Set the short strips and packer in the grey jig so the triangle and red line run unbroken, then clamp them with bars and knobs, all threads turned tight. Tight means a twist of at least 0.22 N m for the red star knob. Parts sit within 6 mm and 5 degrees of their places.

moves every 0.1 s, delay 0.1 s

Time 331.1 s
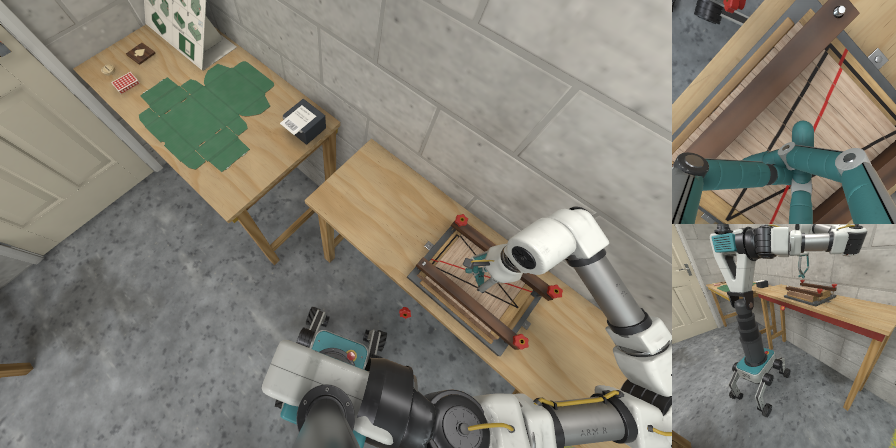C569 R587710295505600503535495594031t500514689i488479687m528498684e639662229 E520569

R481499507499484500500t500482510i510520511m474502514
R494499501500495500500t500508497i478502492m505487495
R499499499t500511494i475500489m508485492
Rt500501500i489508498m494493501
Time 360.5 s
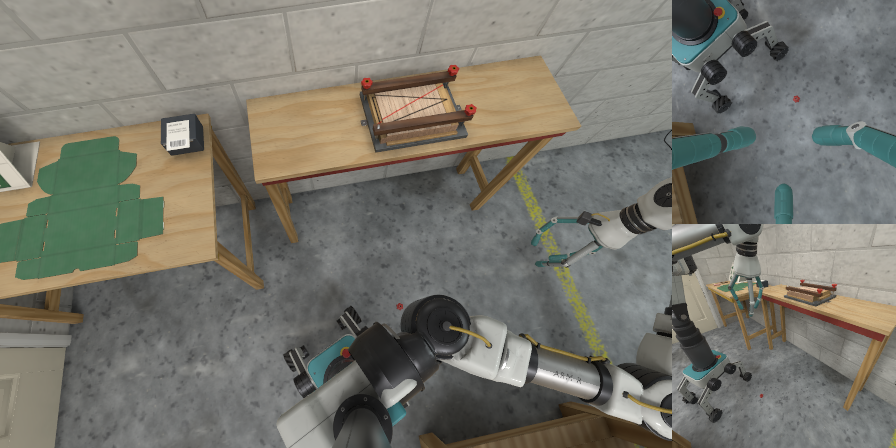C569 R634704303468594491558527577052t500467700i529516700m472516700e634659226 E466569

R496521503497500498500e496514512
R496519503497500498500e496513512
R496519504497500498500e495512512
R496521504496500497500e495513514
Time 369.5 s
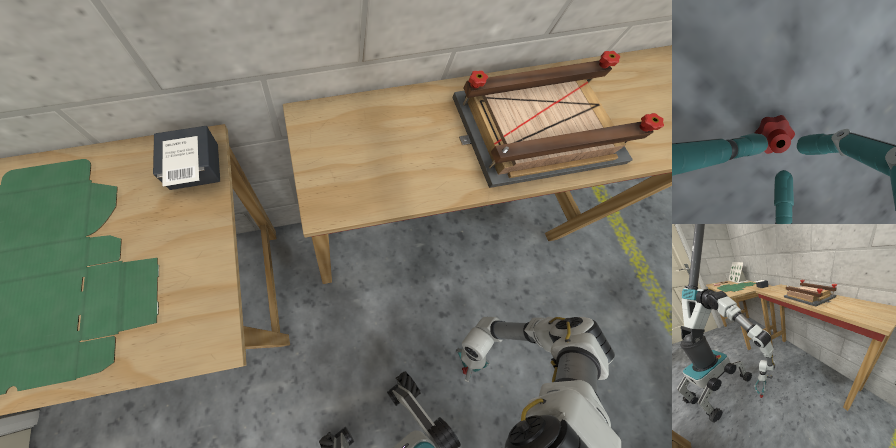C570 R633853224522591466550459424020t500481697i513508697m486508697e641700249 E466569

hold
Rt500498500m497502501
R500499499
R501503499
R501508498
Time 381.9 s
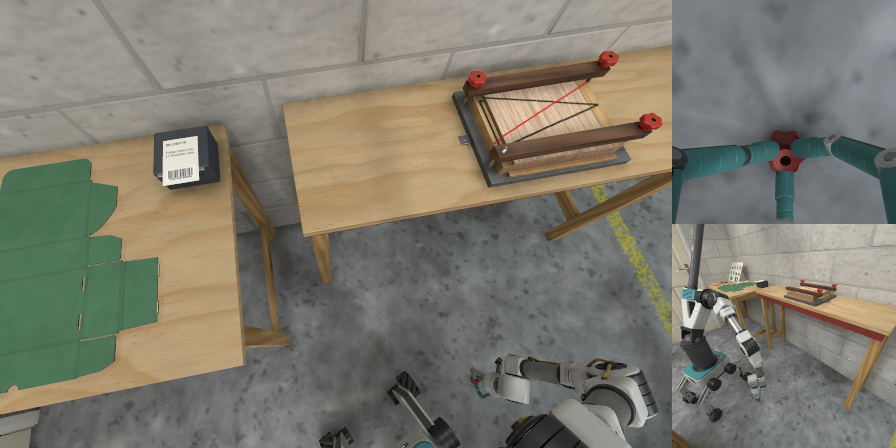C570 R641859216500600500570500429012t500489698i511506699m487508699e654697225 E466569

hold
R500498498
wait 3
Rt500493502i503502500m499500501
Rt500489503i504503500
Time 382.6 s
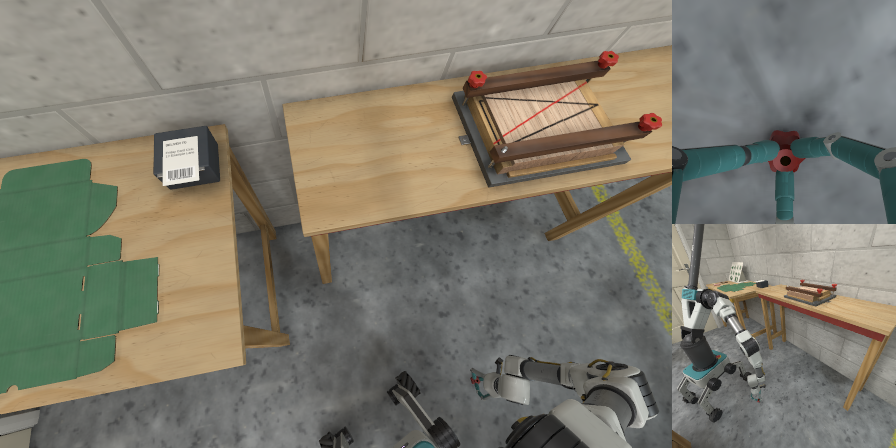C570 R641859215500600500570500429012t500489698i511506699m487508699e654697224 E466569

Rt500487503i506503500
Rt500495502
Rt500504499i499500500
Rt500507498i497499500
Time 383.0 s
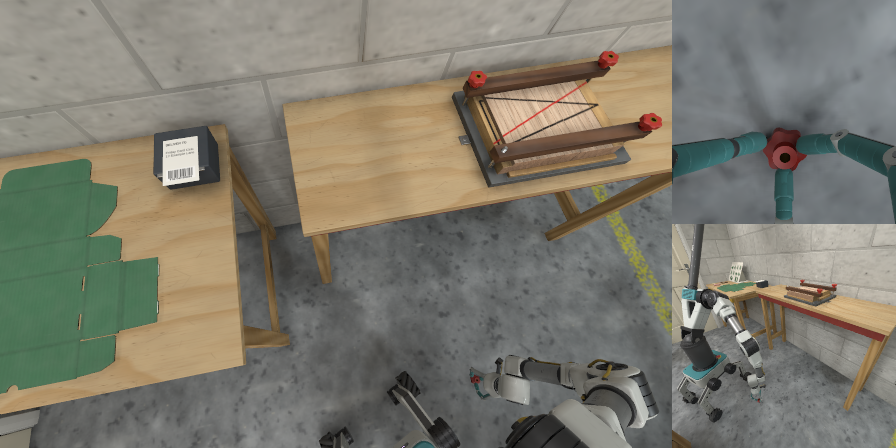C570 R641859215500600500570500429026t500477701i517509699m486508700e654697224 E466569

Ri497498501
Rt500502500
Rt500501500
Rt500501500
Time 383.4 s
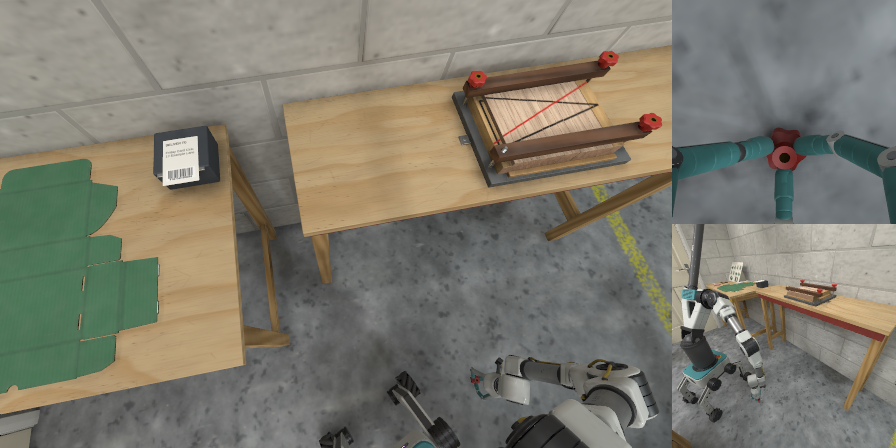C570 R641859215500600500570500429019t500484700i514508700m486508700e654697224 E466569

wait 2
R500493499
R500486499
R500476500
R499468499e518474494
R499465499e519472490
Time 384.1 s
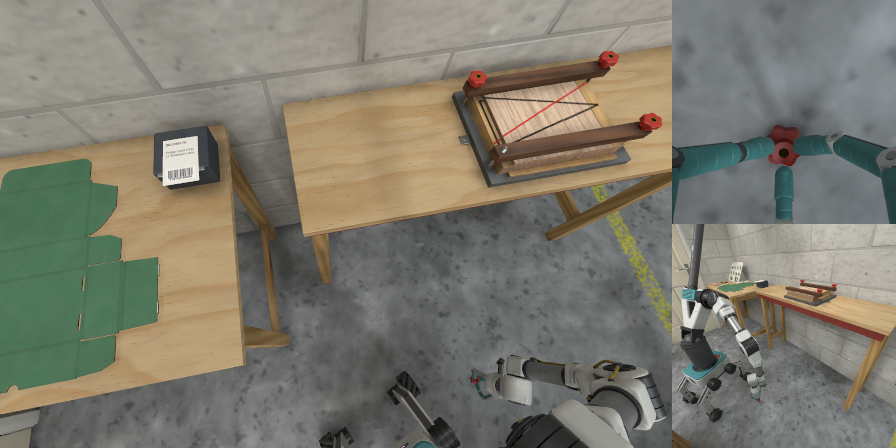C570 R641855215500600500570500429018t500484700i514508700m486508700e656694224 E466569

R500468499e517474489
R499478500e510483494
R500489500e504493499
Re500499502
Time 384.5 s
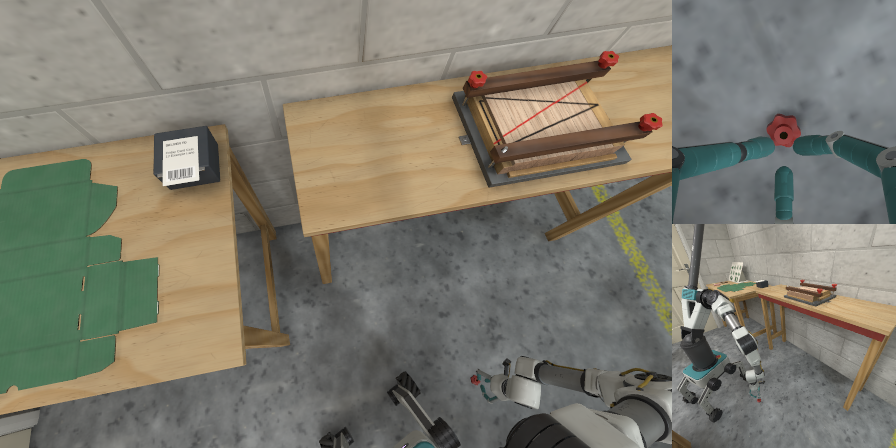C570 R641844215500600500570500428018t500484700i514508700m486508700e663684220 E466569

hold
hold
hold
R500506499500503500500t500498500i502501500m498501500e496508498
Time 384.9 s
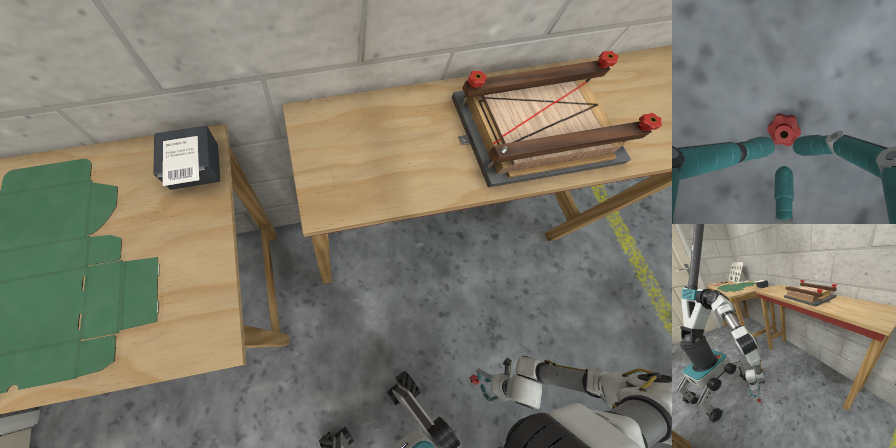C570 R641844215500600500570500429018t500484700i514508700m486508700e663684220 E466569

R500514499500506500500t500493500i506504500m494503500e493516494
R500520498500509500500t500493500
R499522498500510500500
R499520499500508500500
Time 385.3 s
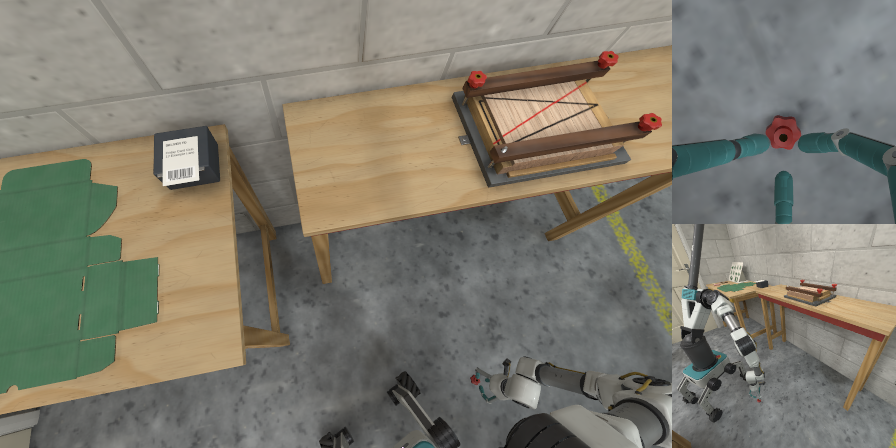C570 R642848215500600500566500425030t500478700i518511700m481510700e661687217 E466569

R500518499500506500500
R500514499
R500512499
R500510499
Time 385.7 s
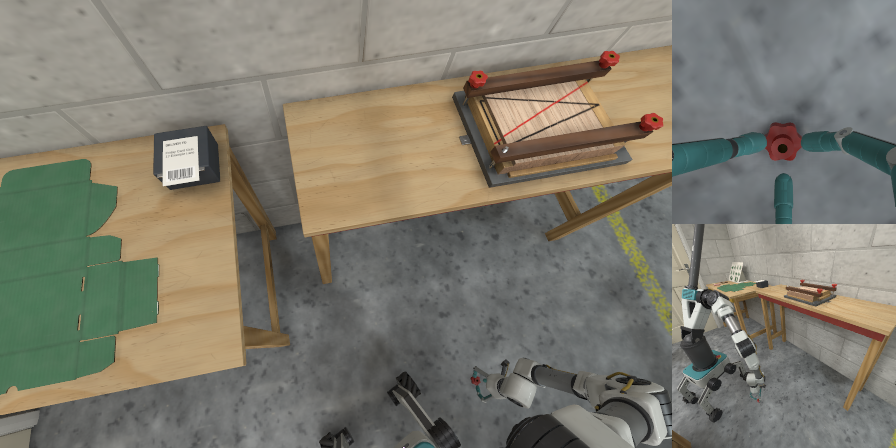C570 R642856214500600500559500419032t500477700i520511700m480511700e657695218 E466569

R500509500
hold
R499502499
hold
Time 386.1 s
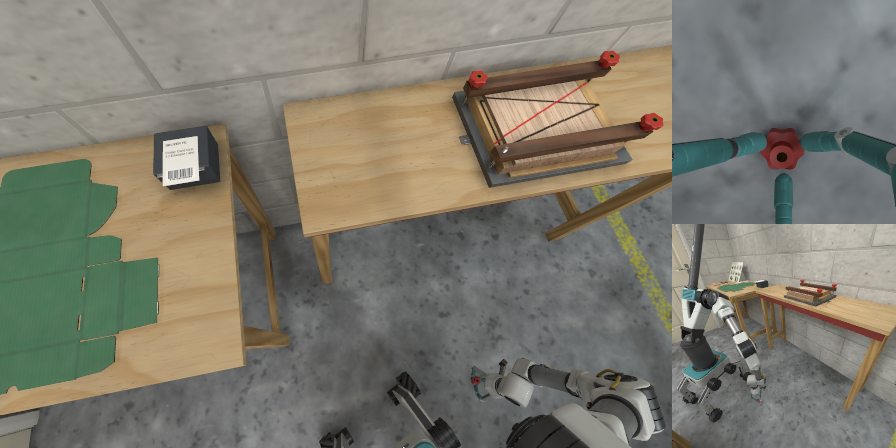C570 R642859214500600500559500419032t500477700i520511700m480511700e655697219 E466569

hold
hold
Rt500503500i497498500m503498500
Rt500505500i495497500m505497500
Rt500505500i495497500m505497500
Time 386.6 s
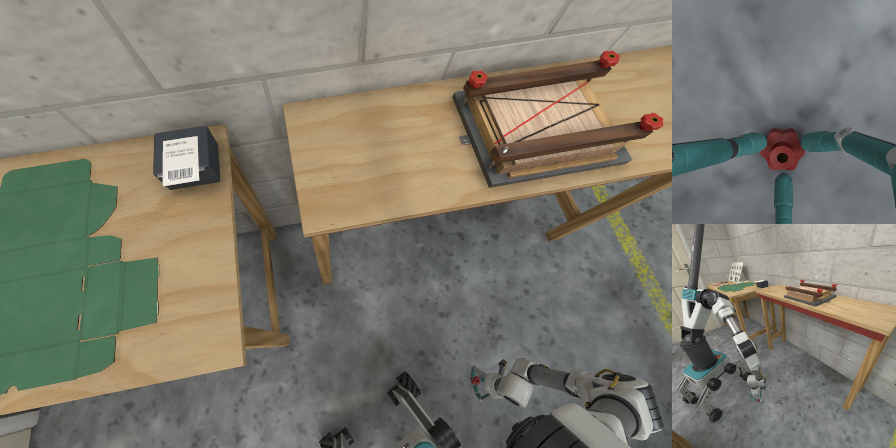C570 R642859214500600500559500419031t500478700i519511700m481511700e655697219 E466569

Rt500505500i495497500m505497500
Rt500505499i494497498m506497498
Rt500512496i485491494m516491494
Rt500520492i475486488m525486488
Rt500522491i473484487m528484487
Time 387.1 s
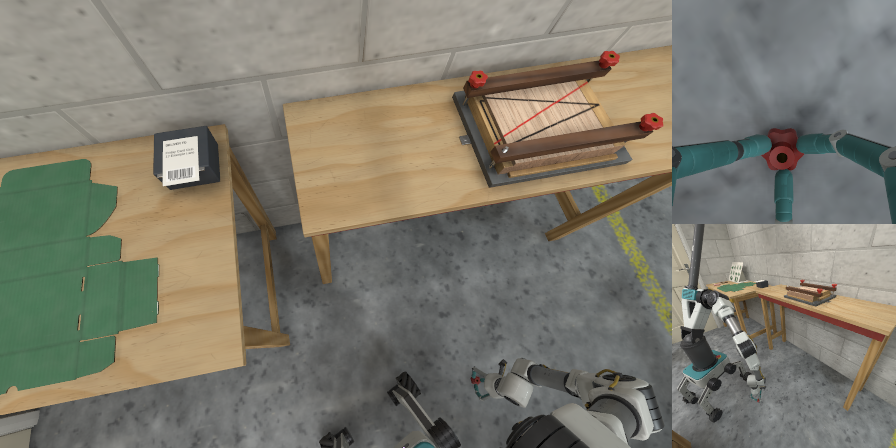C570 R642859214500600500559500419024t500481700i516509700m484509700e655697219 E466569

hold
hold
R499498500
R499497500
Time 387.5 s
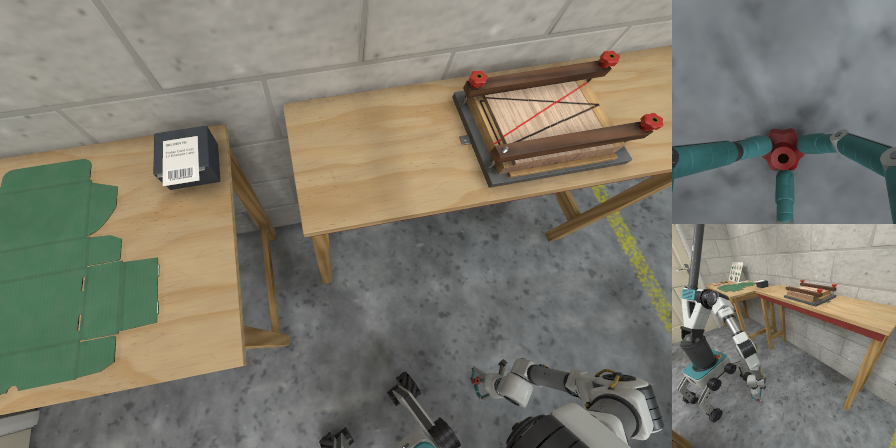C570 R642859214500600500559500419024t500482699i516510700m485510700e655697219 E466569

hold
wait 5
Rt500520493i472484488m526483488
Rt500513495i481489491m518488491
Rt500499499i497498497m502497497
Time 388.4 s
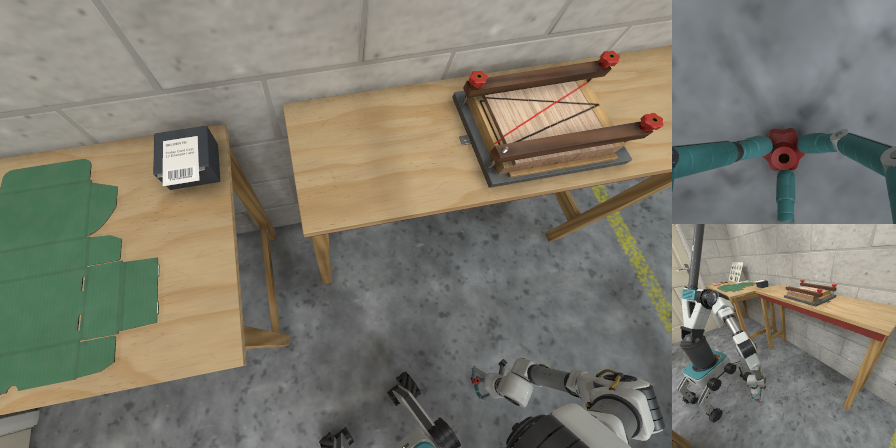C570 R642859215500600500559500419024t500482699i517510700m485510700e655697219 E466569

Rt500489501i508505499m491504499
Rt500488501i510506500m489506500
Rt500490501i510506501m489506501
Rt500497500m496502500
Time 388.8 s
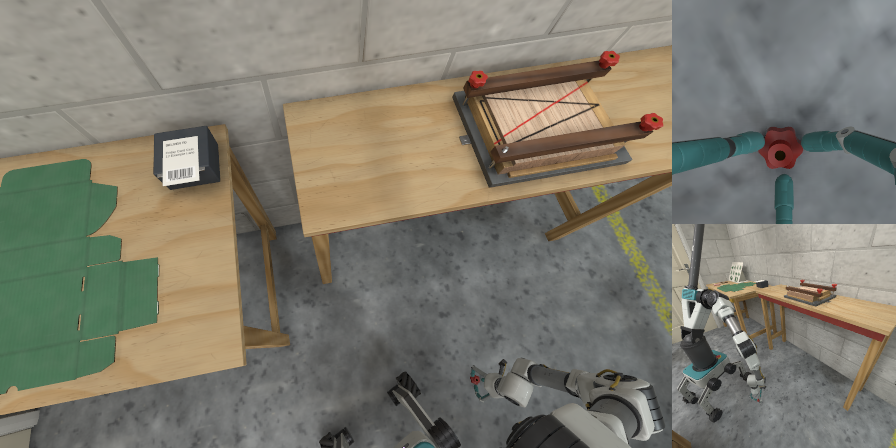C570 R642859215500600500559500419040t500473699i523513699m478513699e655697219 E466569

Ri501500500m499500500
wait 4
R500499499
R499500499500498500500
R499502499501497500500
R499504499
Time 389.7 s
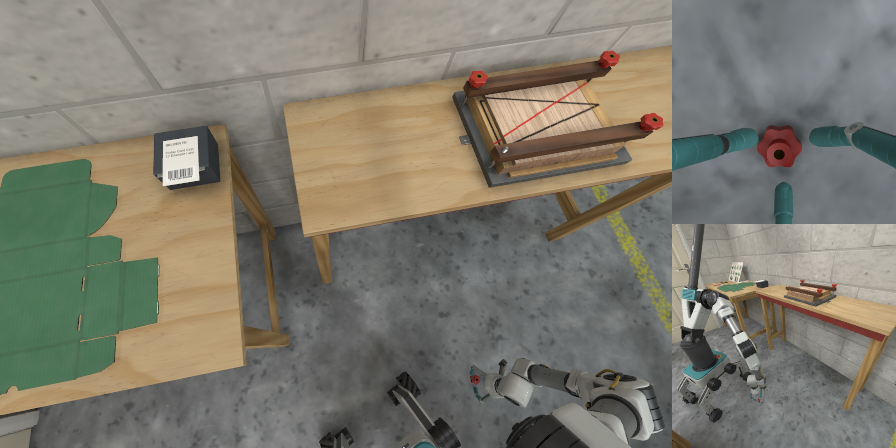C570 R642859214500600500560500420048t500469699i527515699m474515699e655697219 E466569

R500505499
R499505500500499500500
R499503499
R499501500
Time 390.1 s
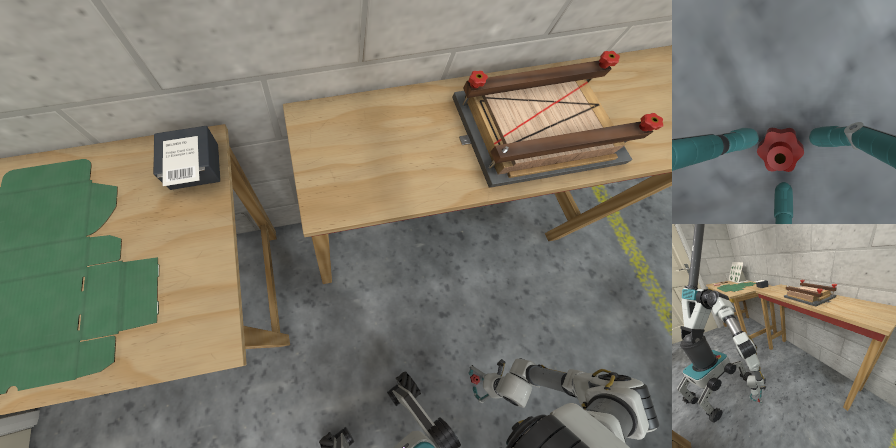C570 R642861214500600500562500421048t500469699i527515699m474515699e653699219 E466569

hold
hold
hold
R499498501500502500500t500505500i496498500m504498500
R498498502500503500500
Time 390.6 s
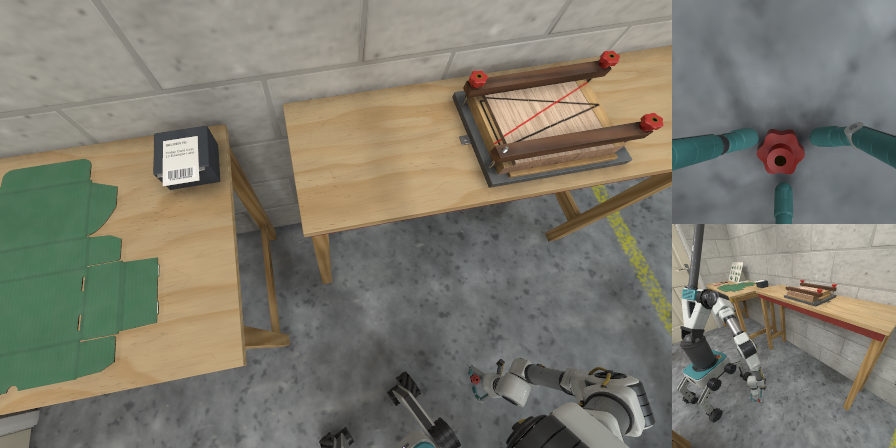C570 R642862215500600500562500421048t500470699i527515699m474515699e653700220 E466569

Rt500505500i496498500m504498500
Rt500505500i496498500m504498500
hold
Rt500505500i496498500m503498500
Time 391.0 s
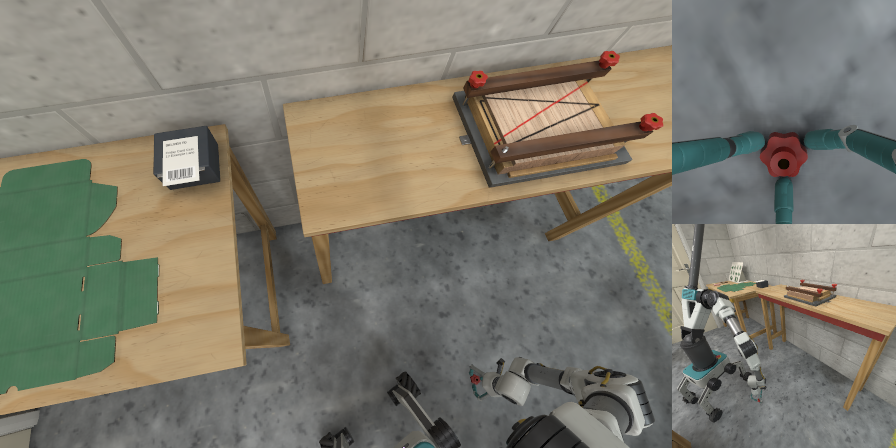C570 R641862215500600500560500420035t500477699i522512699m479512699e653700220 E466569

Rt500508498i490494497m510494497
Rt500524491i470482487m530482487
Rt500539482i452472473m548472473
Rt500542480i448470469m553469468
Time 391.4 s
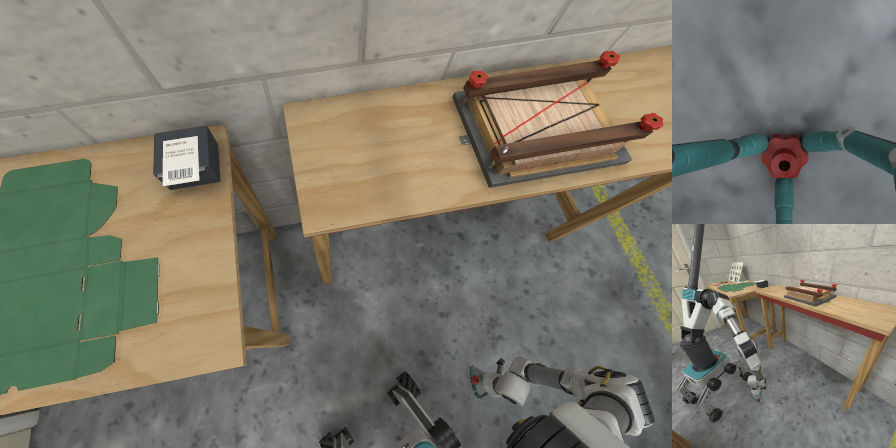C570 R641862215500600500560500420031t500479699i520512699m480512699e653700220 E466569

Rt500539482i449470470
Rm553466468
Rt500537483m552466467
Ri448471469
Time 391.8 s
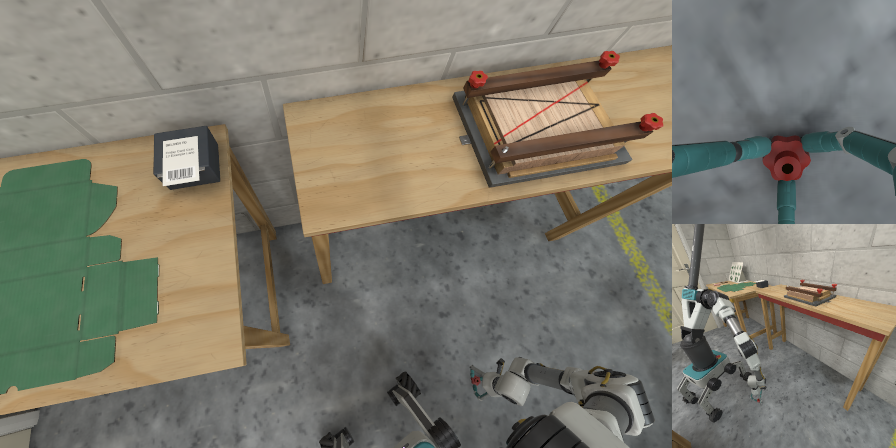C570 R641862215500600500560500420029t500482697i519511698m481513699e653700220 E466569

hold
hold
R499492499
R499485499
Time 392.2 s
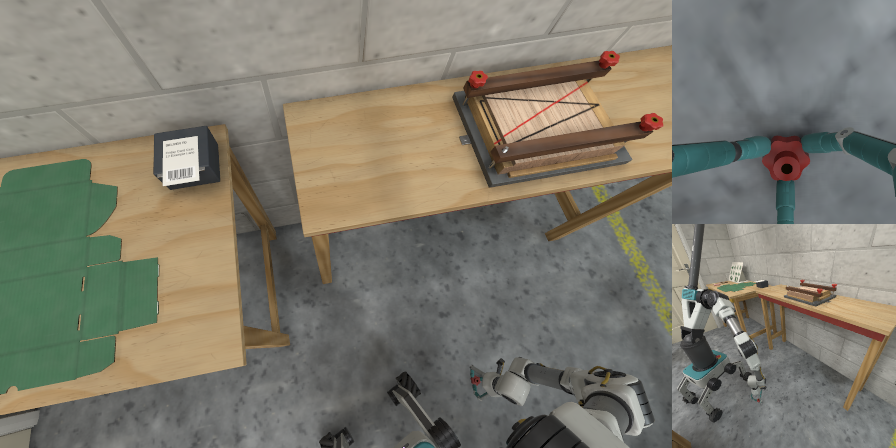C570 R641862215500600500560500420029t500482697i519511698m480513699e653700220 E466569

R500474499i448472470m552467468
R500467499
R500465500
R499469501e515475499
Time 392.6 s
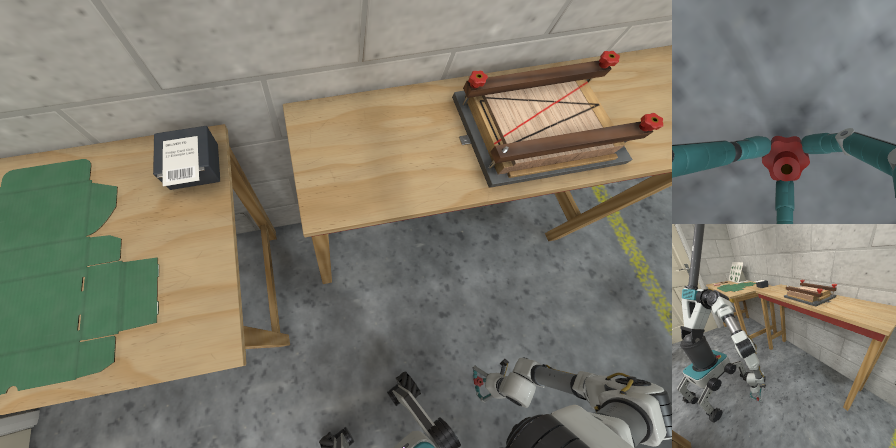C570 R641853215500600500560500420029t500482697i518512698m480512699e658693217 E466569

R499479500e509483502
Re503494504
hold
hold
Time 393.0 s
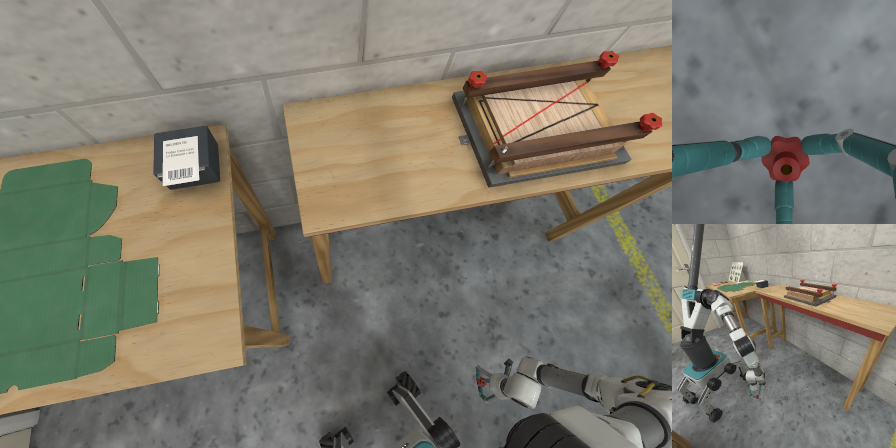C570 R641847216500600500560500420029t500482697i518512698m479512699e662686216 E466569

Rt500537484m553469468
hold
R499496501
R498493502e501496494
R498487502501500500500e502492489
R497482501e503487487
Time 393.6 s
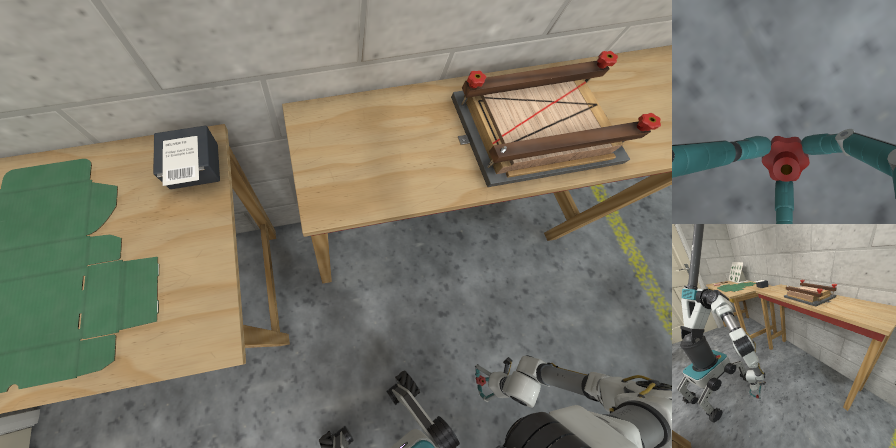C570 R639848218500600500560500420029t500482697i518512698m480512699e661687216 E466569

R498477501501500500500e504482488
R498473501e506478488
R498469501i449472470m554470467e507475487
R499468500501500500500e508474488
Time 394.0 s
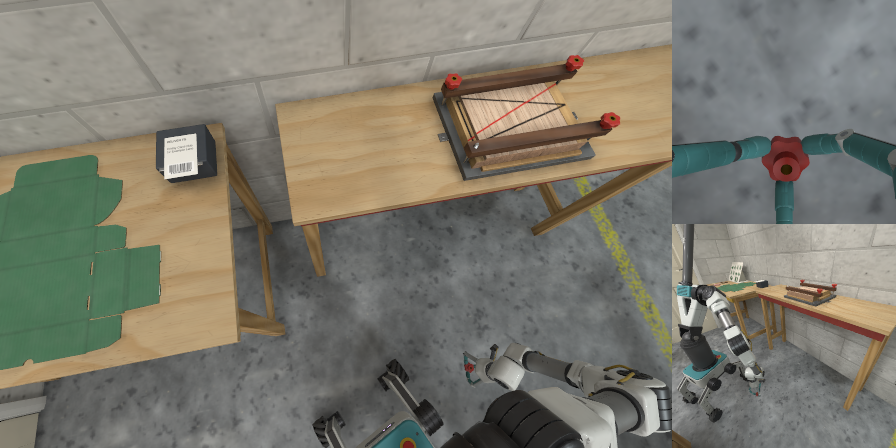C570 R631852230499600501560501420029t500482697i518512698m480512699e655693222 E466569

R499471500e506477491
R500474499e505479493
R499476500e504481494
R500476499e504481494
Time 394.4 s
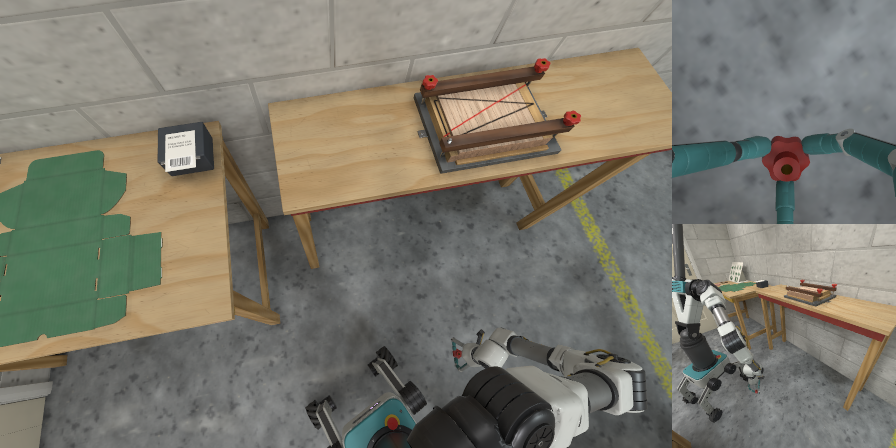C570 R622855244499600502559502420029t500482697i518512698m480513699e649697231 E466569

R499475500e504480494
R500474499t499536485e504480494
R500473499e505478494
R500475499e504480494
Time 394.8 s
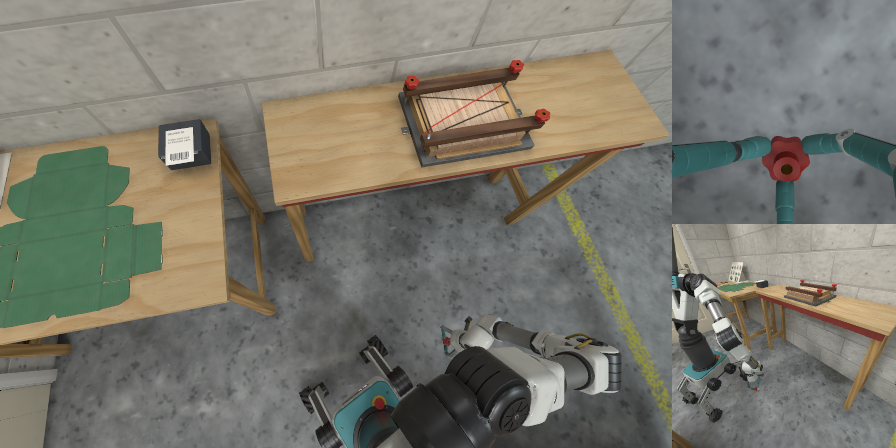C570 R614858255499600502560502420029t500482697i518512698m480513699e643702239 E466569

R499476499e503481495
R500474499e503480495
R500472499e504478494
R500473499e504478494
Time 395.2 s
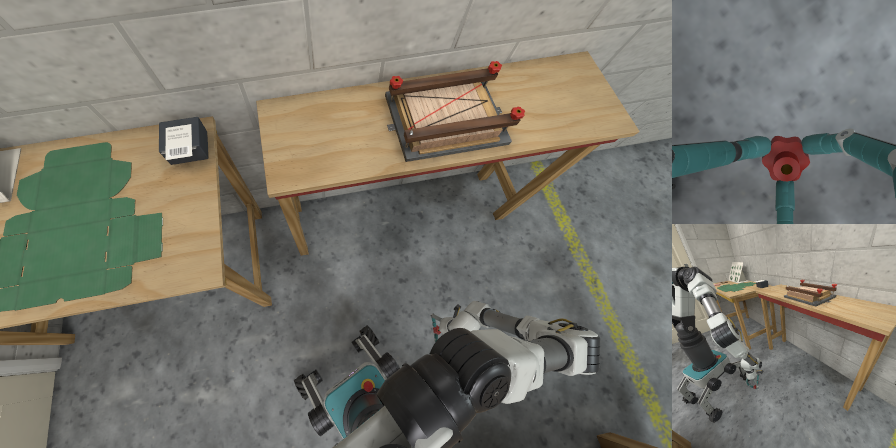C570 R606861266499600502560502420029t500482697i518512698m480513699e636706248 E466569

R500475498499500500500e503480495
R500474498e503479496
R500473498e503478496
R501471498e504476495
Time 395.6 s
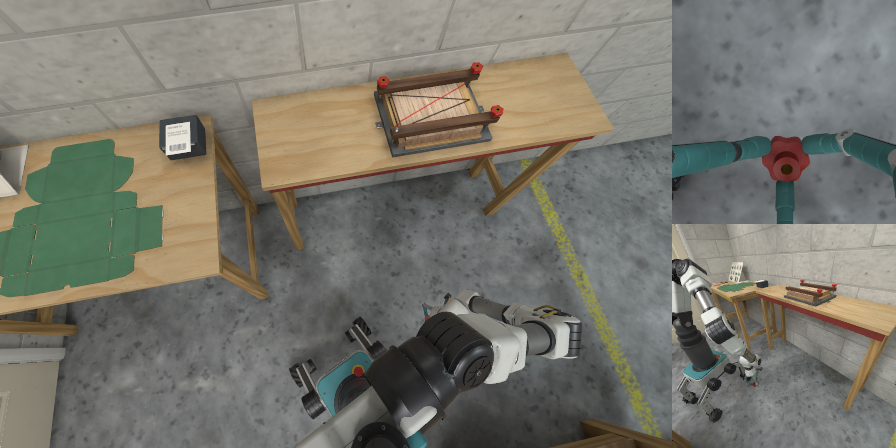C570 R598863278499600501560501420029t500482697i518512698m480513699e630708257 E466569

R501472498e503477495
R501471498t499535485m555470466e503476495
R500471498e503476496
R500472497e503477496
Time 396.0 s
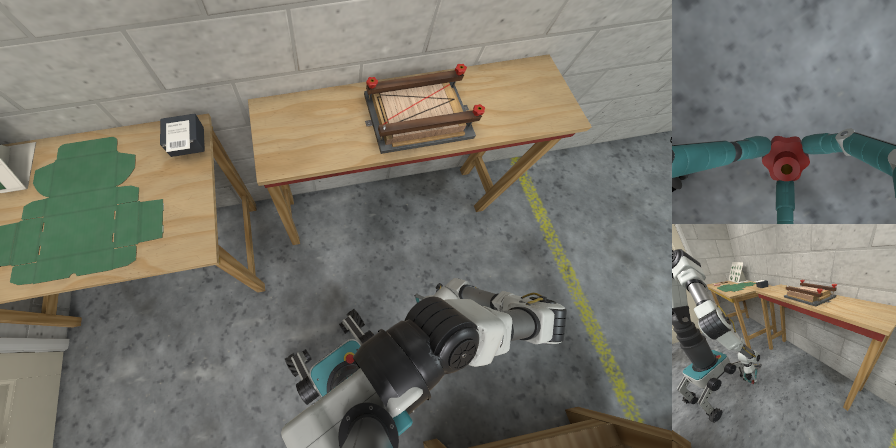C570 R591863288499600501560501420029t500482697i518512698m480513699e624710265 E466569

R500473497e502478496
R501475497499500499500e501479496
R501477498e499481497
R501482498t499535486i448474470m554469466e498485497
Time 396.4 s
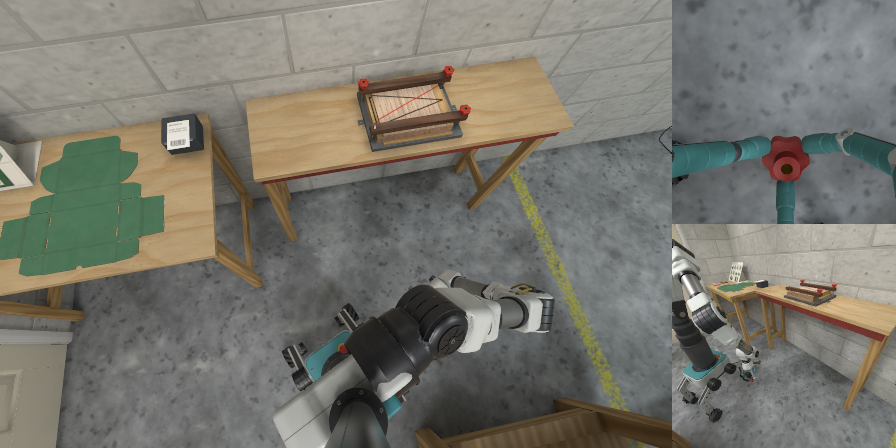C570 R587864295500600500559501420029t500482697i518512698m480513699e620712271 E466569

R500487498e499489498
Re499495499
R500496499
hold
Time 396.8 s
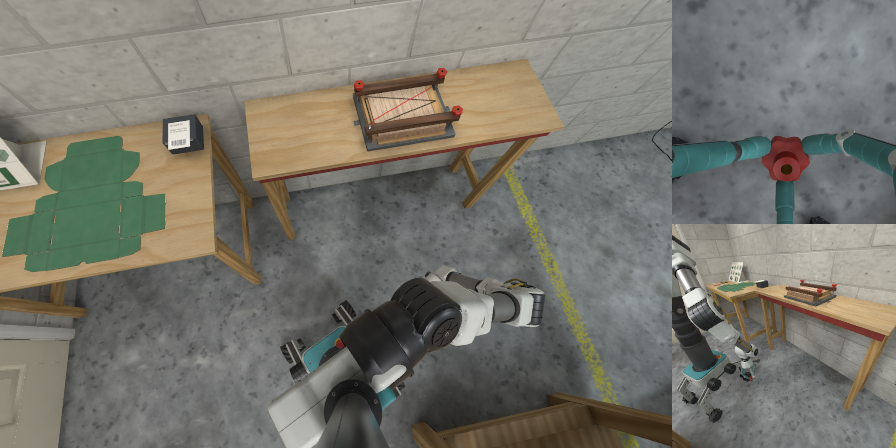C570 R584866298500600500560500420029t500482697i518512698m480513699e617713273 E466569

hold
Rt499534486i449473470
R500497502
R502494506500500499500
R505490513499499498500
R508486520499499497500
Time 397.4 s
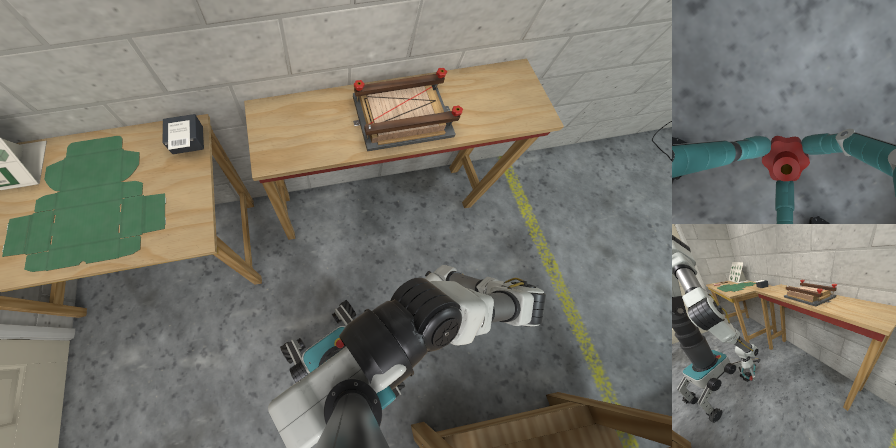C570 R585865299500600500560500420029t500482697i518512698m480512699e617713274 E466569

R510482527498499497500t499534486m555470465e504487526
R512478532498499496500t499534487e504483531
R514472538497498495500e504479536
R515466541497498495500e504475538
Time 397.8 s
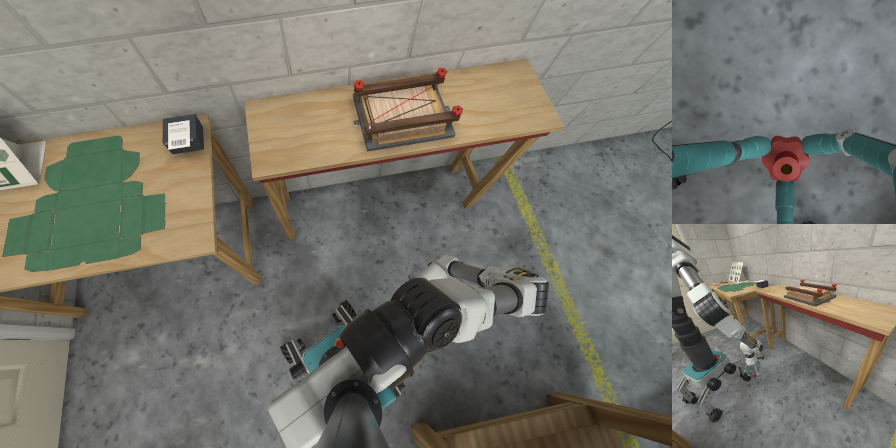C570 R589860307504600498560496420029t500482697i518512698m480513699e619708281 E466569

R517461545496498494500e503470541
R518455548496498493500e501465544
R518448550495499492500t499534486m555470465e499461544
R518441550495499491500t499534487e498456543
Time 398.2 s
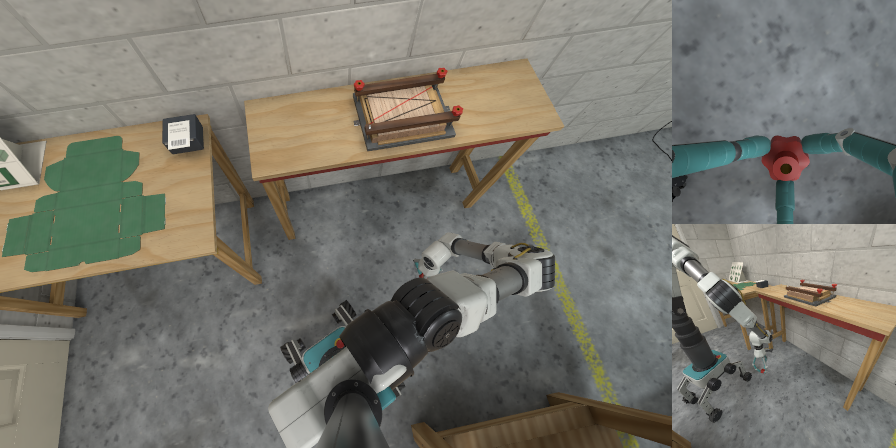C570 R595847322511599494562488422029t500481698i518512698m480512699e620698295 E466569

R518435550495499491500t499534487i449474471e496452542
R517429548495500490500t499534487e494447540
R516423546494501490500t499534487e490443539
R514417542494501489500t499534487
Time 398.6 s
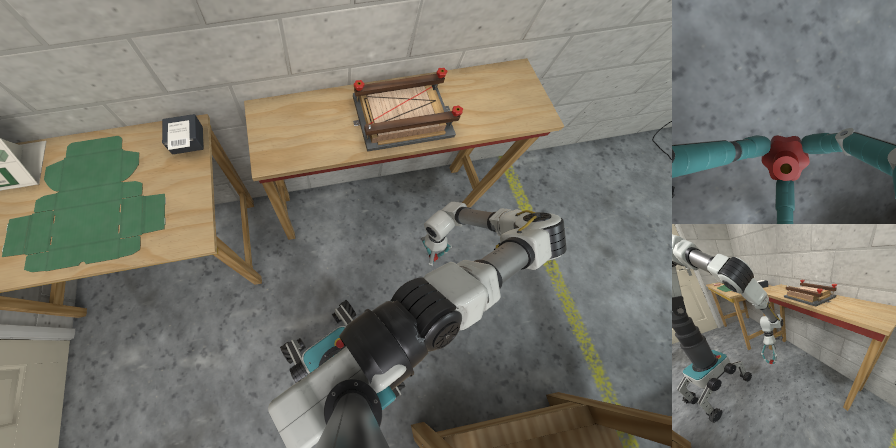C570 R602826339522597488561477424029t500481698i518512698m480512699e619680310 E466569

R512413538494502489500t499534487
R510409533494502489500t499534487
R508407528494503489500t499534487i449475471e481437520
R505405522494504489500t499534487e480438514
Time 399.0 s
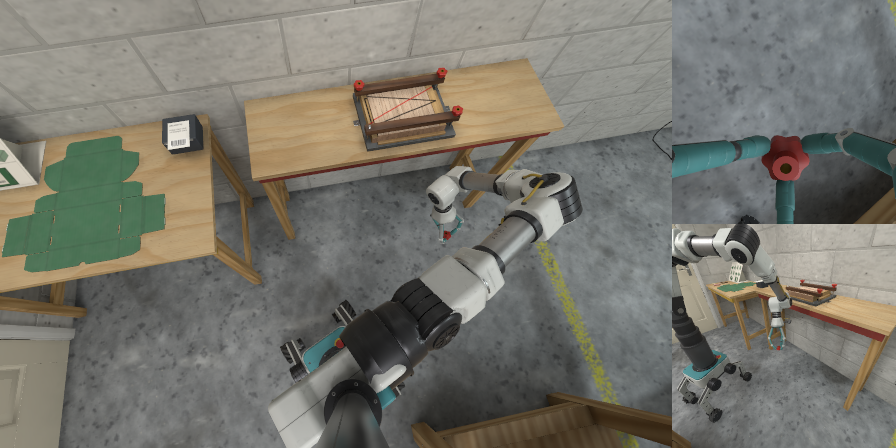C570 R608792354536591480555463425029t500481698i518512698m480512699e611650325 E466569

R502405516494505490500t499534487e479439508
R500406511494506490500t499534487e478441504
R497409506495506491500t499534487e476442500
R495413501495507491500t499533487e476447497
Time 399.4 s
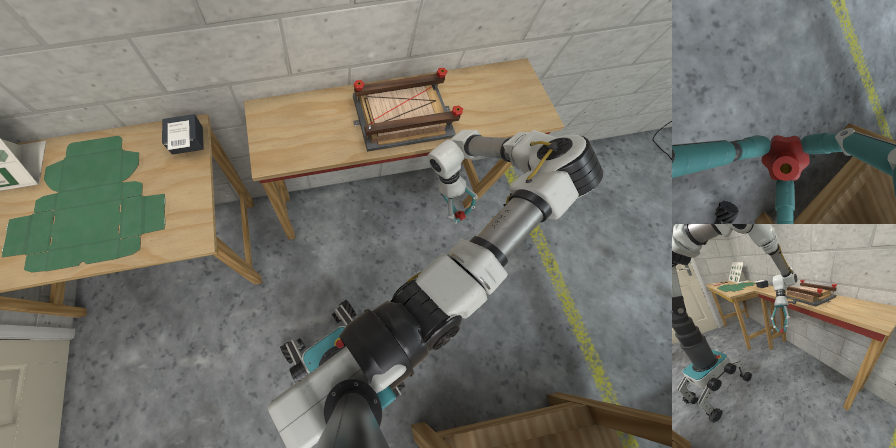C570 R610759360545585472545452425029t500481698i518512698m480512699e603626326 E466569

R493418497496507492500t499533487e475451495
R491424494496507493500t499533487e476455493
R490430492496507494500t499534487e477460491
R490437490496506495500t499533487e478465491
